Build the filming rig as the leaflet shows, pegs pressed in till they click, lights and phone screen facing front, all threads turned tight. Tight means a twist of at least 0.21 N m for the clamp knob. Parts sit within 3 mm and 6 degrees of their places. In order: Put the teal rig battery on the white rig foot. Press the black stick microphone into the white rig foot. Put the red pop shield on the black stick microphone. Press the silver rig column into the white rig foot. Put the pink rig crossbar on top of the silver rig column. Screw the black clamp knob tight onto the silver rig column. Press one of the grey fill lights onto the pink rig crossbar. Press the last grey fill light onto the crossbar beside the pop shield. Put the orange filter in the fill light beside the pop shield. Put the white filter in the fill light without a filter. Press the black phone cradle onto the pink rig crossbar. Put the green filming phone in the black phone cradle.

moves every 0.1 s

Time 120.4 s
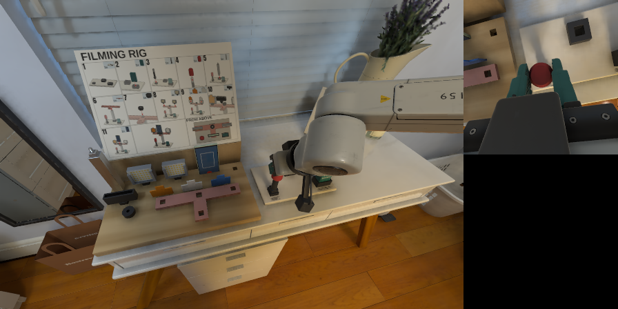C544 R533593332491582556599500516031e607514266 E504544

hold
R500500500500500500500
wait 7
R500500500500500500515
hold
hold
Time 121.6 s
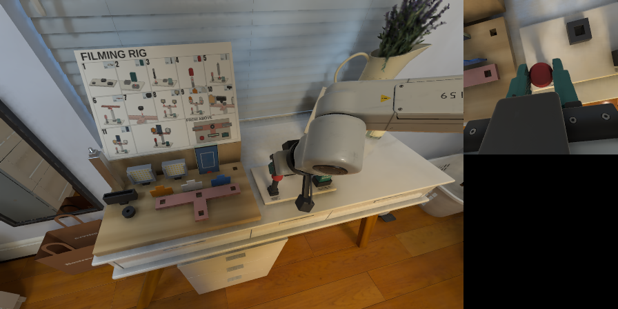C544 R533593332491583556599500516037e607513266 E504544

hold
hold
hold
R500499500
R500493498
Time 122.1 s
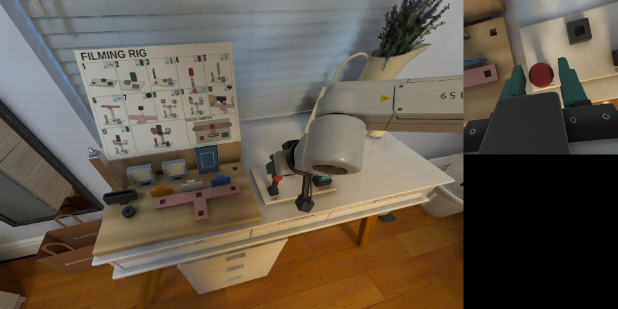C544 R533593332491583556599500516046e607513266 E504544

R501484494
R502479492
R502478493
R501484495499500500500
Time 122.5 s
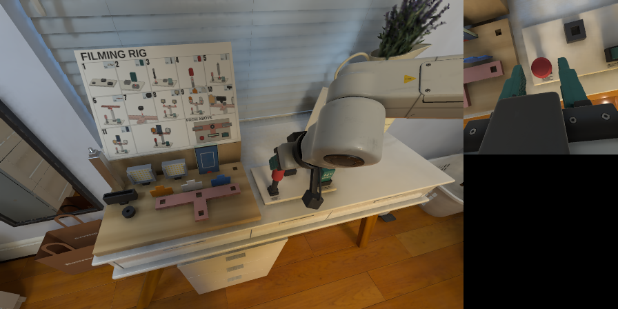C544 R534585330491583556599500516046e609508263 E504544

hold
hold
R498499500
R493496498
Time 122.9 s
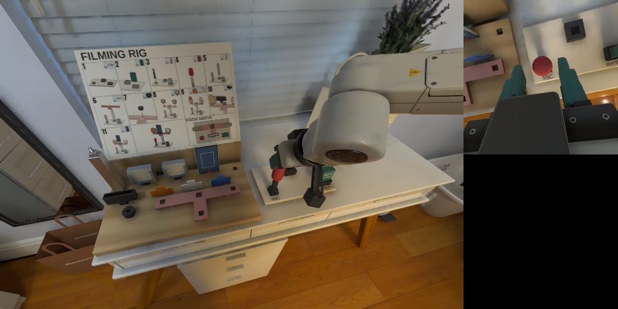C544 R533583329491583555599500516046e609507263 E504544

R485494496
R471494495501499500500
R459495495
R451495495501499500500
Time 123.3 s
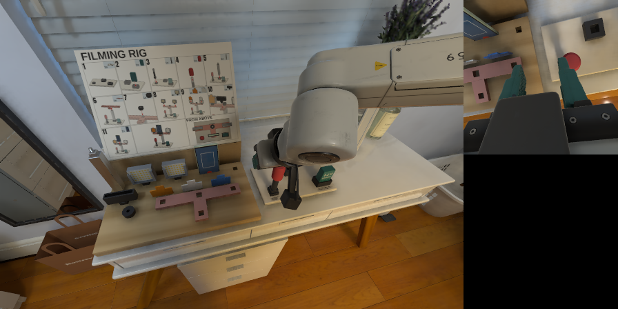C544 R519581327490583556599500517046e601505269 E504544

R448495496
R446495496501500500500
R445496496501499500500
R446496496502499500500
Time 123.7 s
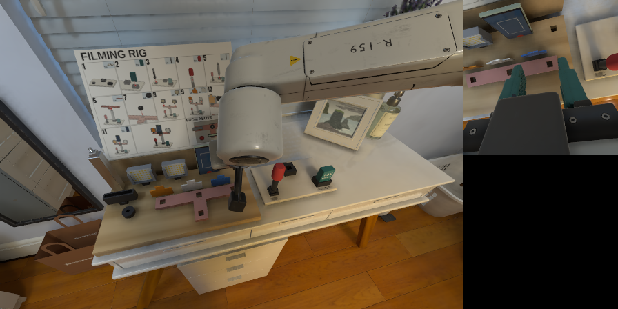C544 R497579326490582557598500518046e583505280 E504544

R446496496
R446496495501499501500
R446496495501499501500
R447496496
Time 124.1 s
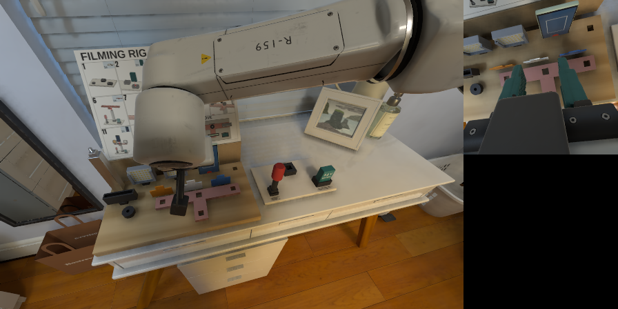C544 R477578324489581558598500518046e562506286 E504544

R446496496501499500500e450508507
R446497496
R446497496501499500500
R446497496502499501500
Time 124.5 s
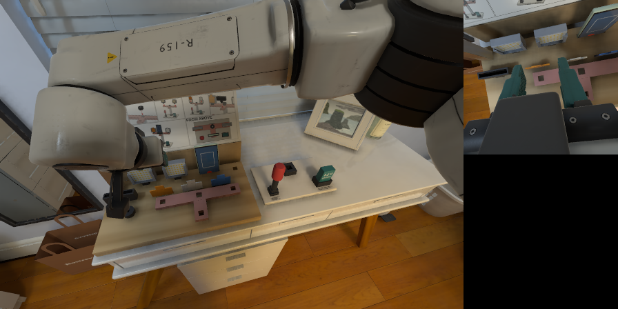C544 R454577323489580558598500519046e541509288 E504544

R446498496502499501503
R446498496
R446499496
R448502498501499500500
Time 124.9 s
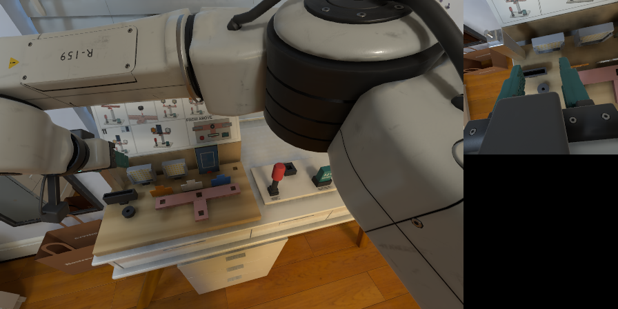C544 R428576322488580559598500520049e519513285 E504544

R452505501502499500500
R464510506502499501500
R476514510
R488516514501499501500
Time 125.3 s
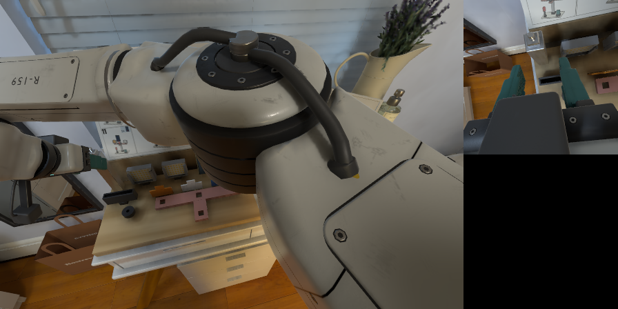C544 R414581325487579561598500521049e503519280 E504544

R494516513
R498510508
hold
hold
hold
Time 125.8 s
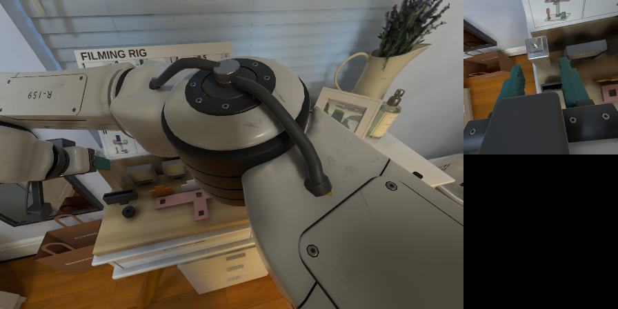C544 R413585327486578561598500522049e502522279 E504544

hold
hold
R500505505
R499511510
R498517513
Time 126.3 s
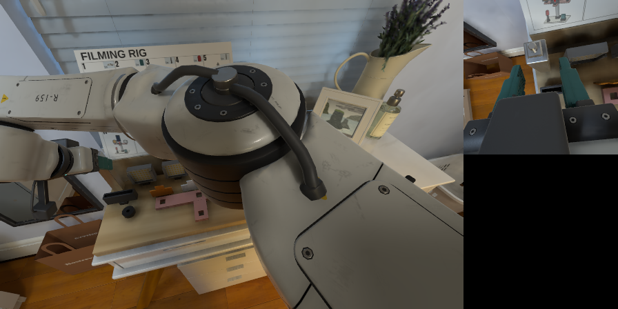C544 R413587330486578561598500521049e501524279 E504544

R497517514501500500500
R497515512
R498511509
R499506505
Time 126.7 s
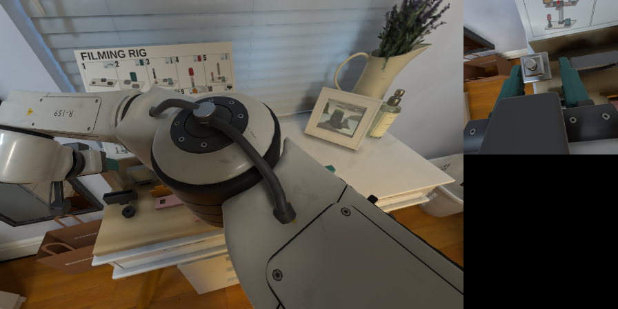C544 R412593334487578561598500521049e498529278 E504544

R500502502500500500500
hold
R500500499500500500467
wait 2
R500499500
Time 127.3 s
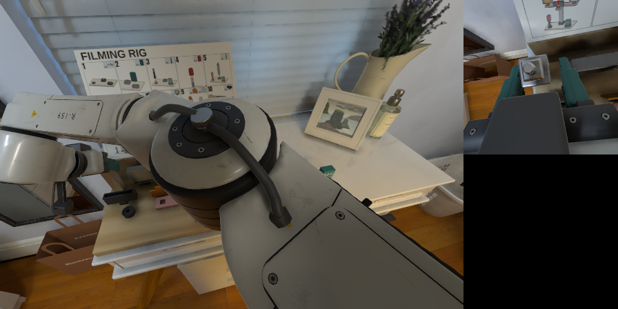C544 R412594335487578561598500521049e498530278 E504544

hold
hold
hold
hold
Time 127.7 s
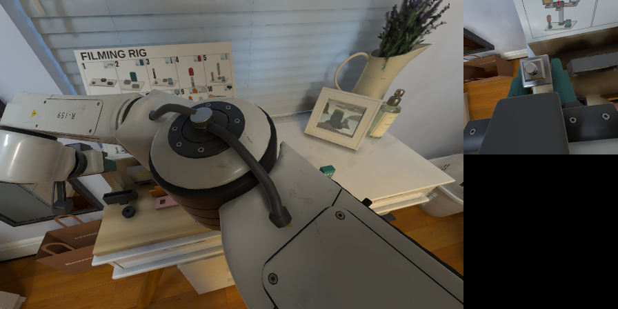C544 R412594335487578561598500521030e498530278 E504544

hold
hold
R500496500
R500491500
R500485500
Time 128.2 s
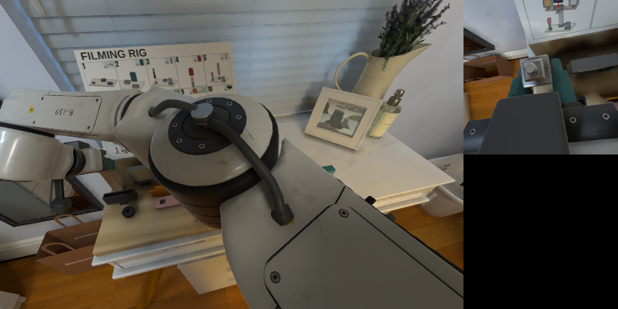C544 R412592335487578561598500521030e498529278 E504544

R500479500
R500468500
R501458500
R504454500
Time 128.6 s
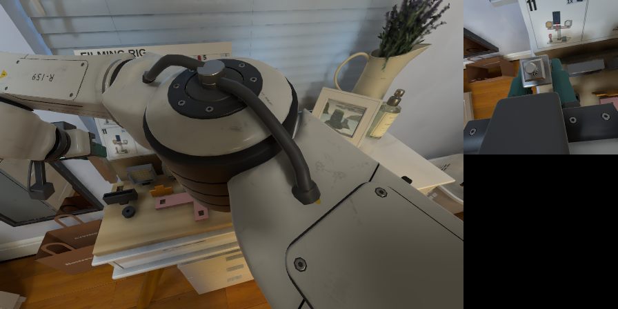C544 R412578335487578561598500521030e499522278 E504544

R509457500
R523466499
R538475499e542481517
R551486500
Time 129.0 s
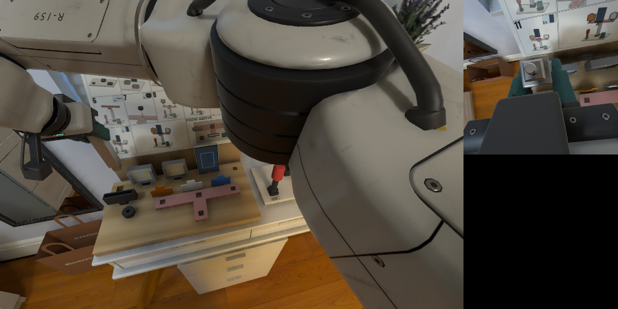C544 R424565335486577562598500522030e510513282 E504544

R556494499
R558502499
R558505499
R558507500
